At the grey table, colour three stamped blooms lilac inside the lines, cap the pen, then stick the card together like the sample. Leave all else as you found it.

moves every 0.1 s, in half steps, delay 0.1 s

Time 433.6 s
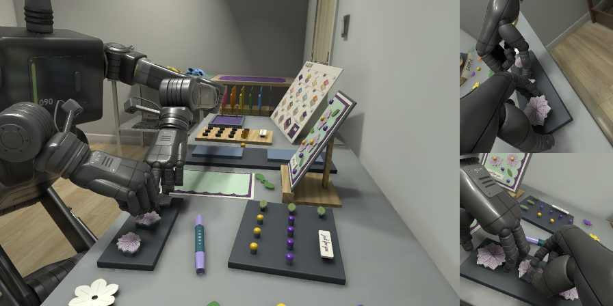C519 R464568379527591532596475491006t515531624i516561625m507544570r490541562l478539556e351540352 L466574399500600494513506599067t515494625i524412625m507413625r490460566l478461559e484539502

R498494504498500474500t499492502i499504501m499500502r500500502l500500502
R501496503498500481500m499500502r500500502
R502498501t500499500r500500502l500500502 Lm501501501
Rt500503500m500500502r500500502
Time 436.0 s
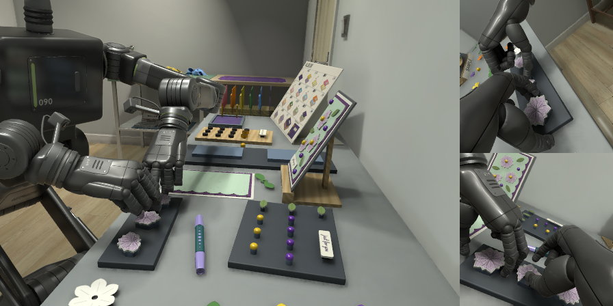C519 R465569379535588531594466492011t516528624i515565626m506544574r490541566l479539559e348542353 L466574399500600494513506599067t515494625i524412625m506413625r490460566l478461559e484539502

R508502502503500529500t499496501e540482496
R508502502503500533500 Li500501500m501497502
R508502502503500533500
R507502504502500530500t499501500
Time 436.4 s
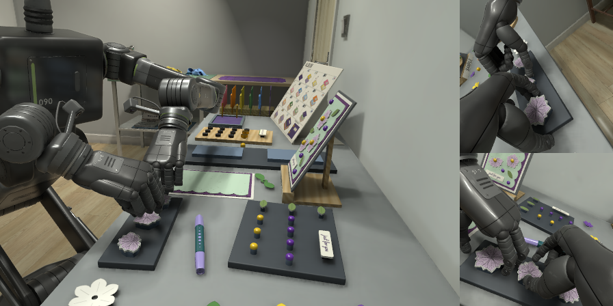C519 R465569379517593533598485491015t515524625i515565626m506544574r490541566l479539559e356539352 L466574399500600494513506599067t515494625i524413625m506413625r490460566l478461559e484539502

R505502503501500525500t499503500
R504500502500500518500t500504500
Rt500505499
R499498502501500503500t500505499
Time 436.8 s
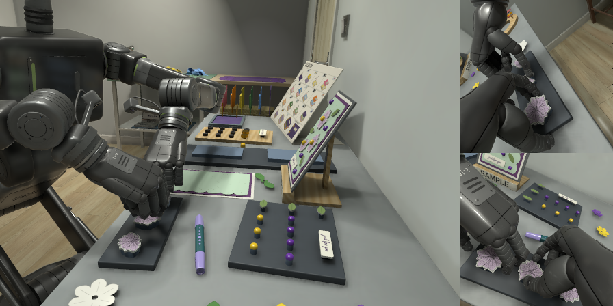C519 R466569379505594534600498491014t514525625i515565626m506544574r490541566l479539559e362537353 L466574399500600494513506599067t515494625i524413625m506413625r490460566l478461559e484539502

Rt500505499
hold
R501498503t501504499
hold
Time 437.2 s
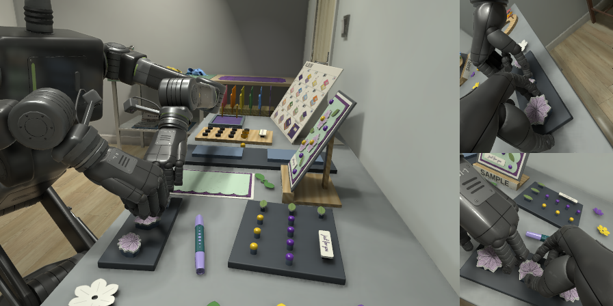C519 R465570379505594534600498491011t514528625i515565626m506544574r490541566l479539559e362537353 L466574399500600494513506599067t515494625i524413625m506412625r490460566l478461559e484539502

hold
R503500504
hold
hold
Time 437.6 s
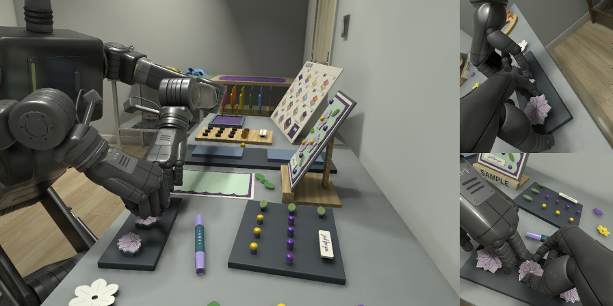C519 R466570379505594534600498491010t514529624i515565626m506544574r490541566l479539559e362537353 L466574399500600494513506599067t515494625i524413625m506412625r490460566l478461559e484539502

R501500503t502502500
hold
hold
R498500504499500502500t501500500i501495500
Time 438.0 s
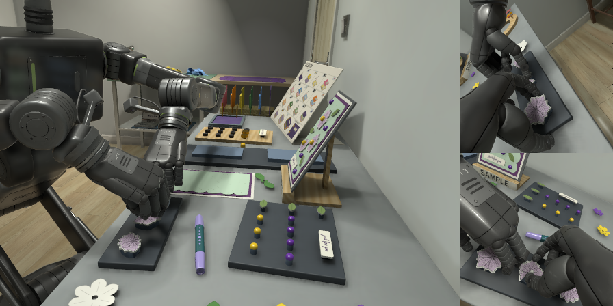C519 R466570379505594534600498491010t515530624i515565626m506544574r490541566l479539559e363537353 L466574399500600494513506599067t515494625i524413625m506412625r490460566l478461559e484539502

R496500503500500504500t501499500i501493500
R494500503
R494498503t501500500i501493499
R494498503i501494500
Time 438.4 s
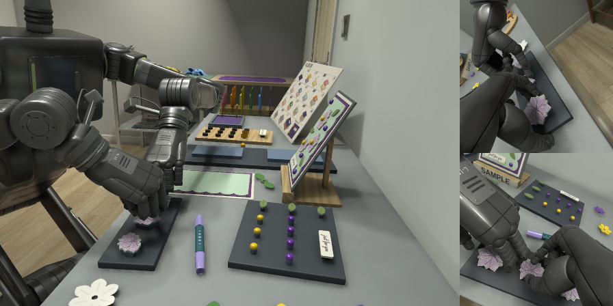C519 R465570379503594534600500492008t514528624i516558626m506544574r490541566l479539559e362537353 L466574399500600494513506599067t515494625i524413625m506413625r490460566l478461559e484539502

R495496502i500495500 Lm500498501
R495496502i500495500
Rt501505499i500496498
Rt502515496i502487494m500500498r500500498l500500498
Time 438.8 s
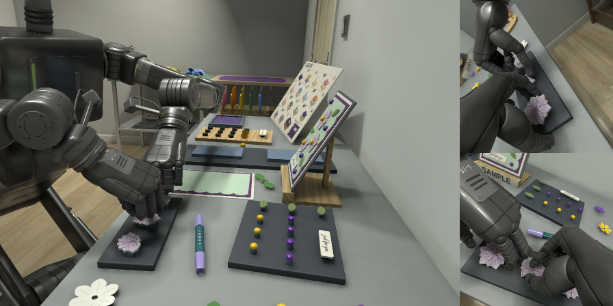C519 R464570379503594534600500492004t514529624i517552626m506544574r490541566l479539559e361537353 L466574399500600494513506599067t515494625i524413625m506412625r490460566l478461559e484539502

Rt504526491i505478488m500500497r500500497
R499498502t504530487i505475485m500500497l501500497
Ri505476485m500500497r500500497
Rt504529487i505475484m500500497r500500497l501501498
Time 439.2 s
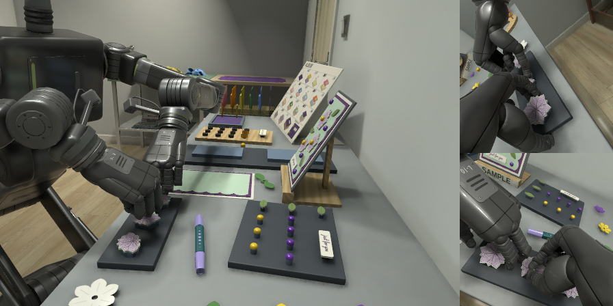C519 R464570379503594534600500491000t515535623i518547623m506544571r490541563l479539556e361537353 L466574399500600494513506599067t515494625i524413625m506412625r490460566l478461559e484539502

Ri505474484m500500497l500500498
Rm500500497r500500497l500500498
Rm500500497l500500498
Rm500500497r500501497l500501498
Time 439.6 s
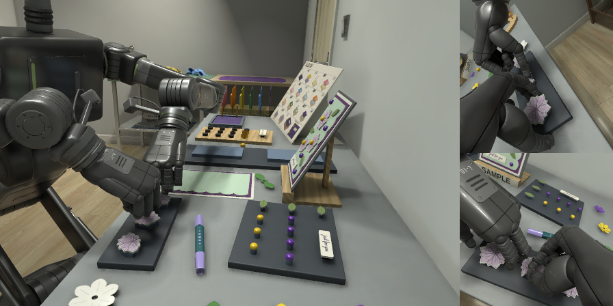C519 R464570379503594534600500491000t515535623i518547623m506544567r490540559l479540554e361537353 L466574399500600494513506599067t515494625i524413625m506412625r490460566l478461559e484539502

hold
R499496502m500500497l500501498 Lm501499501
Rr499501498
R501494503
hold
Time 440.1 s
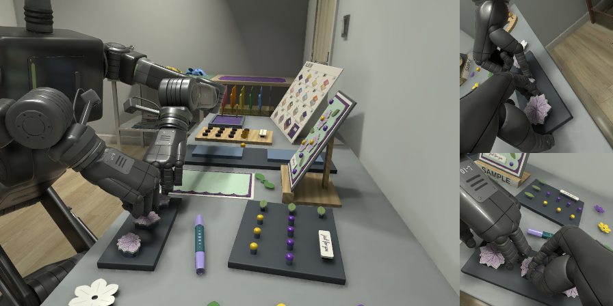C519 R464570379503594534600500491000t515535623i518547623m506544563r490542557l478541552e361537353 L466574399500600494513506599067t515494625i524413625m507412625r490460566l478461559e484539502

Lm500500502
R499494502
hold
hold
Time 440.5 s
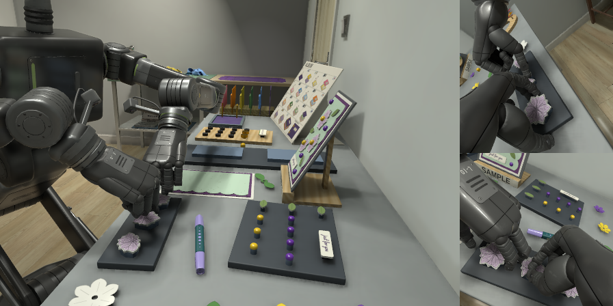C519 R464570379503594534600500491000t514535623i518547623m506544563r490542556l478541551e361536353 L466574399500600494513506599067t515494625i524413625m507412625r490460566l478461559e484539502

hold
R501492503
hold
R499490502
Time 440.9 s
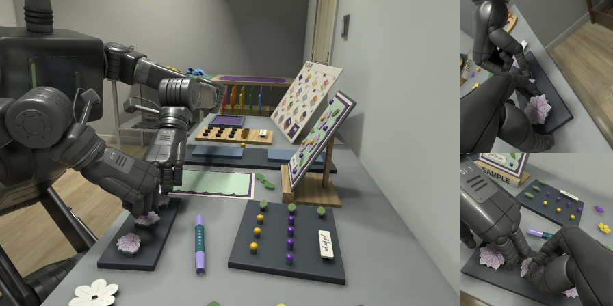C519 R464570379503594534600500491000t514535623i518547623m506544563r490542556l478541551e361536353 L466574399500600494513506599067t515494625i524413625m507413626r490460566l478461559e484539502

R499490502 Lm499499501
hold
hold
hold
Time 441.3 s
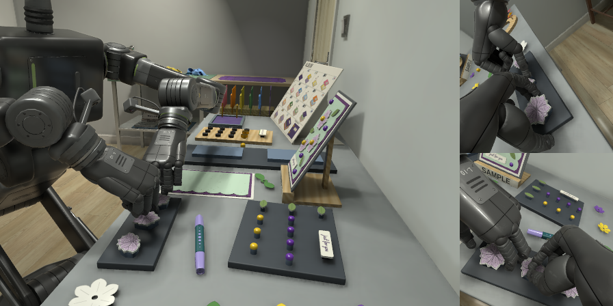C519 R464569379503594534600500491000t514535623i518547623m506544563r490542556l478541551e361536352 L465574399500600494514506599067t515494625i524413625m506412625r490460566l478461559e484539502

R499490502
R499488502 Lm500500501
hold
Rt505531486i504478486m500501499r500501499l500501499
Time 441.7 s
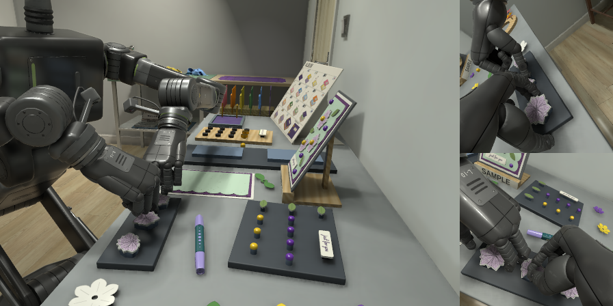C519 R464569379503594534600500491000t514537623i518544622m506544563r490542556l478541551e361536352 L465574399500600494514506599067t515494625i524413625m507412625r490460566l478461559e484539502

Rt505529487i505475485
hold
hold
Rt505527486i505473483
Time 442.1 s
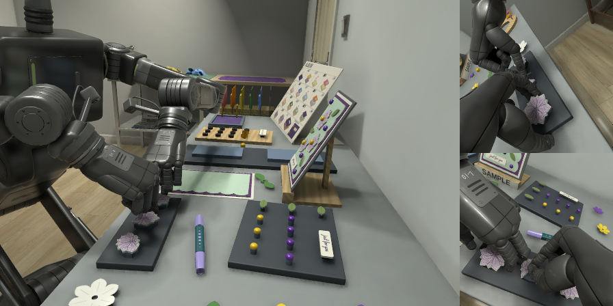C519 R464568379503594534600500491000t513540622i518545623m506545562r490543555l478542550e361536352 L465574399500600494514506599067t515494625i524413625m507412625r490460566l478461559e484539502

Rt505529486i506471481
R500496500t506529486 Lm499501501
R499496497
hold
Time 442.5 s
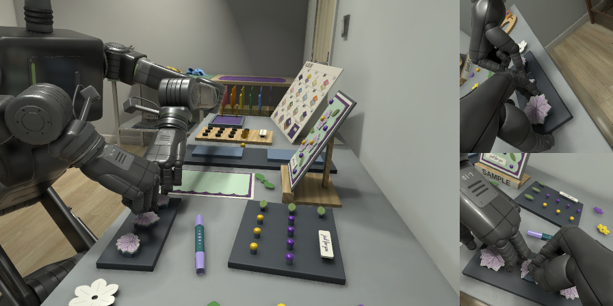C519 R464568379503594534600500491000t512542622i518545624m506545562r490543555l478542550e361536352 L465574399500600494514506599067t515494625i524413625m506412625r490460566l478461559e484539502

hold
R499496497
Lm500502501
Lm500503501
hold
Lm500504501
